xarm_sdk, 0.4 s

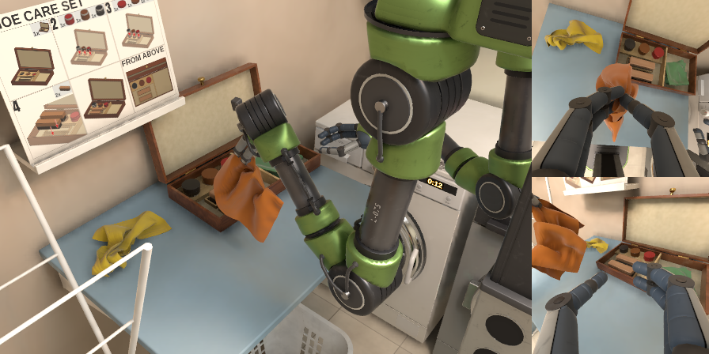R 450 -146 1100, 78 54 -31, 57 -82 0, 35, tips 0 -27 146, 12 25 147, -12 25 146. L 487 112 1186, 54 -8 -84, 6 -99 14, 0, tips 0 6 146, 12 -3 146, -12 -6 148. Base. Camera -179 808 1815, 53 -61 -59, -75 -66 -1
right.set_servo_cartesian([450.4, -145.9, 1100.5, 179.6, -72.0, 35.3])
right.set_gripper_position(235)
right.move_thumb(0.0, -26.8, 145.6)
right.move_index(11.5, 25.2, 146.8)
right.move_middle(-11.5, 25.2, 146.3)
left.set_servo_cartesian([486.9, 112.3, 1185.9, 170.8, -31.7, 8.5])
left.set_gripper_position(0)
left.move_thumb(0.0, 5.8, 146.2)
left.move_index(11.5, -3.2, 146.4)
left.move_middle(-11.5, -5.7, 148.1)
base.move(0.0, 0.0, 0.0)

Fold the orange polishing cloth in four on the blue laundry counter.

right.set_servo_cartesian([450.5, -146.1, 1100.4, 179.5, -72.0, 35.4])
right.move_thumb(0.0, -26.2, 146.0)
right.move_index(11.5, 25.0, 146.0)
right.move_middle(-11.5, 25.1, 146.4)
left.set_servo_cartesian([475.5, 126.2, 1165.4, 180.5, -40.3, -12.2])
left.move_thumb(0.0, -22.1, 128.8)
left.move_index(11.5, 16.9, 134.9)
left.move_middle(-11.5, 19.1, 134.3)
